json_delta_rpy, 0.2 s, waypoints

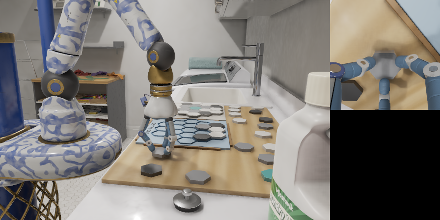R 393 -67 41, 0 0 -100, 97 25 0, 36, tips 0 -25 146, 23 13 146, -24 13 146. Base. Camera 526 -784 328, -16 96 -24, 99 17 0

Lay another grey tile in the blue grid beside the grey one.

{"arm": {"position": {"x": 2.9, "y": 12.7, "z": 14.8}, "rotation": {"roll": 0.0, "pitch": 0.0, "yaw": 1.5}, "grip": 0.15, "thumb": {"thumb_x": 0.0, "thumb_y": 15.0, "thumb_z": -6.0}, "index": {"index_x": -20.0, "index_y": -11.0, "index_z": -10.0}, "middle": {"middle_x": 21.0, "middle_y": -11.0, "middle_z": -10.0}}, "base": {"forward": 0.2, "left": 0.0, "turn_left": 0.0}}
